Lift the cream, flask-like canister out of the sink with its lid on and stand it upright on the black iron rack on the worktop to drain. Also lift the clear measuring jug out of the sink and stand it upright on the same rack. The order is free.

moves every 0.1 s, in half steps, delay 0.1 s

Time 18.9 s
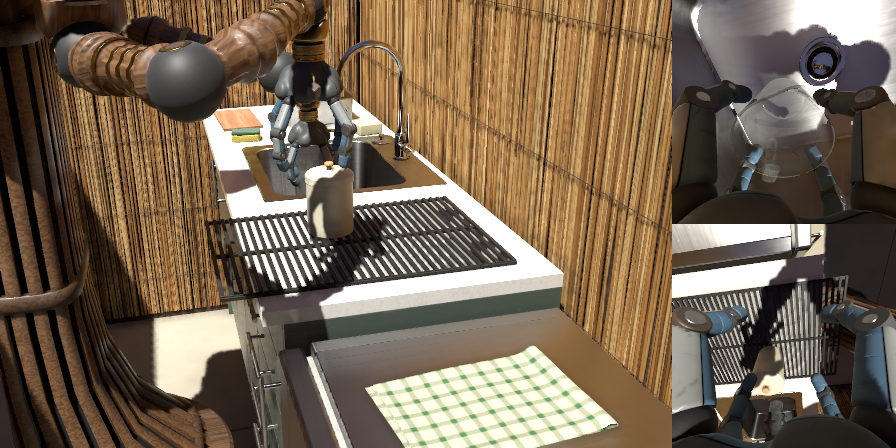C522 R487603597500600500422500562139t500421679i579500679m500579679r421500679e447548502 L477682800500600499571499430112t500567679i572500679m500436679r438500679e463583701

Lt500499500i499500500m500502500r501500500
Lt500495499i493500499m500509499r506500499
Lt500490499i487500499m500514498r512500498
Lt500488498i484500498m500517497r516500496
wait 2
L493484506m499516497r514500497
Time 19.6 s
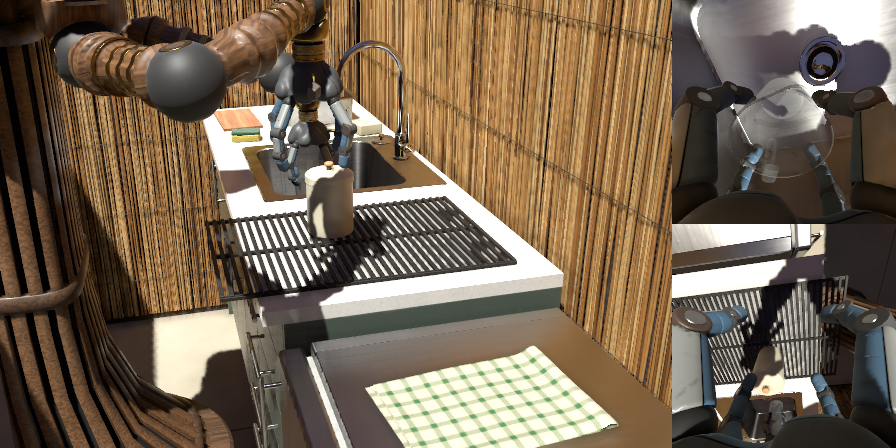C522 R487603597500600500422500562139t500421679i579500679m500579679r421500679e447548502 L477682800500600499571499430108t500565679i569500679m500437679r442500679e463583701

L489466508
L483444512
L478428514e509464504
L475412515e511452505
L474400514500500500500e511448505
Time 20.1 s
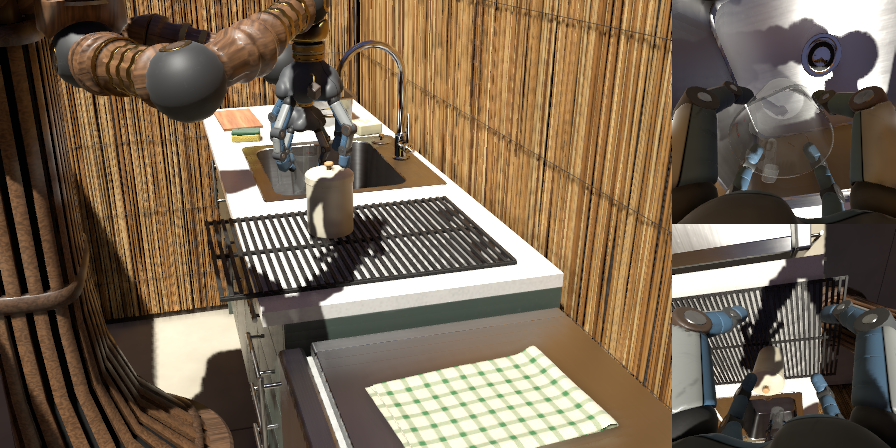C522 R487603597500600500422500562139t500421679i579500679m500579679r421500679e447548501 L473669802500600500571499430108t500565679i569500679m500437679r442500679e465578701

L470394512e509448500
L470394508e507448503
L472392502e506444496
L476394495e504444491
L476394484e501448483
